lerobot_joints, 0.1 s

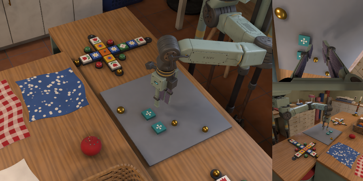R joints -64 101 79 101 76 99 52, 707 104 65, 0 0 -100, -100 2 0, 30. Torso joints 553. Camera 1446 625 1054, -52 -45 -73, -70 72 5
{"j1.pos": -64.2, "j2.pos": 101.4, "j3.pos": 78.9, "j4.pos": 101.2, "j5.pos": 76.4, "j6.pos": 98.5, "j7.pos": 52.3, "grip.pos": 25, "t1.pos": 553.5}

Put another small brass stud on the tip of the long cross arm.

{"j1.pos": -67.1, "j2.pos": 101.1, "j3.pos": 79.8, "j4.pos": 97.5, "j5.pos": 77.5, "j6.pos": 98.6, "j7.pos": 53.6, "grip.pos": 25, "t1.pos": 553.5}
